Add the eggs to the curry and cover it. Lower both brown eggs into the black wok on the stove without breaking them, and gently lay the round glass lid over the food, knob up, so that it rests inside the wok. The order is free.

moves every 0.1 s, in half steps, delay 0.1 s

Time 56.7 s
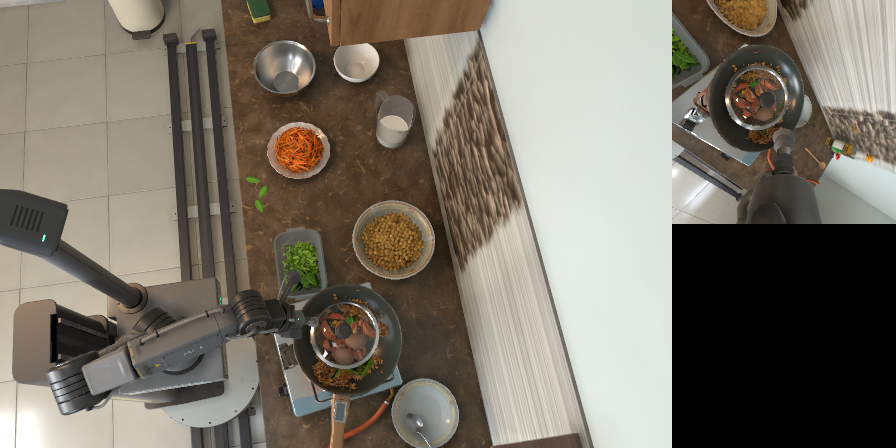C571 R496821303564577504577437486040e384784267

hold
hold
hold
hold
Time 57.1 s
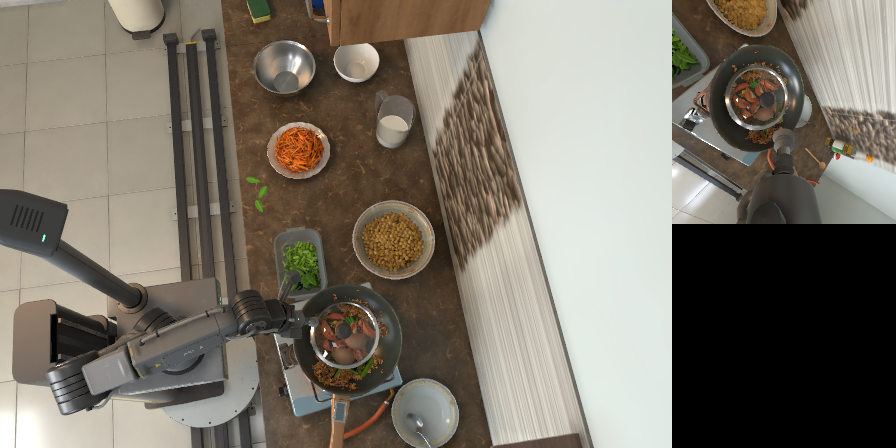C571 R496821303564577504577437486040e384784267

hold
hold
hold
hold
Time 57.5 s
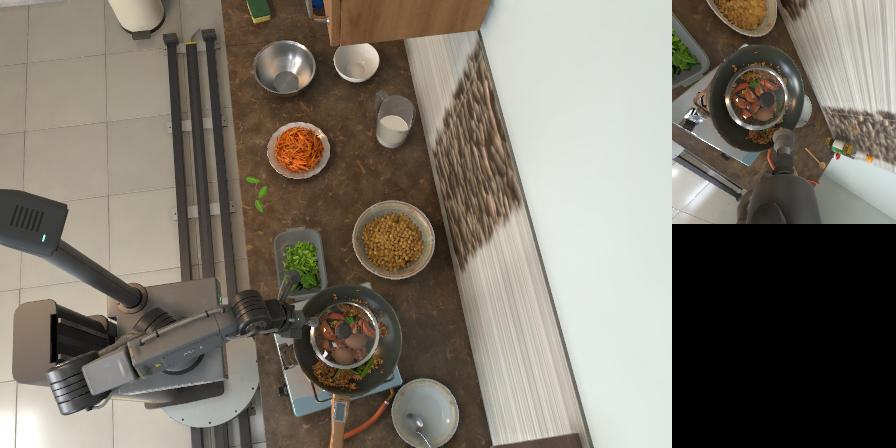C571 R496821303564577504577437486040e384784267

hold
hold
hold
hold
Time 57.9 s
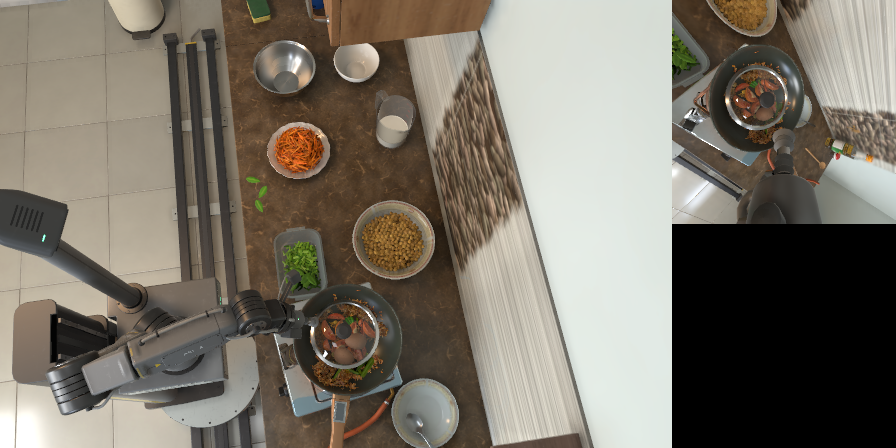C571 R496821303564577504577437486040e384784267

hold
hold
hold
hold
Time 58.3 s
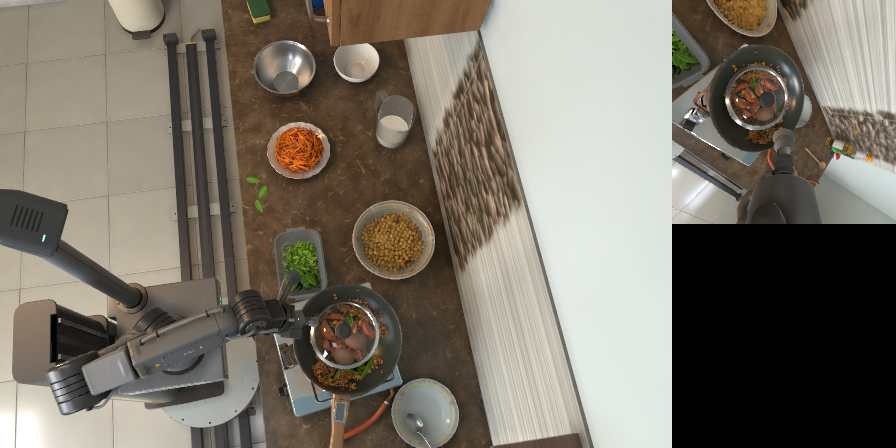C571 R496821303564577504577437486040e384784267

done
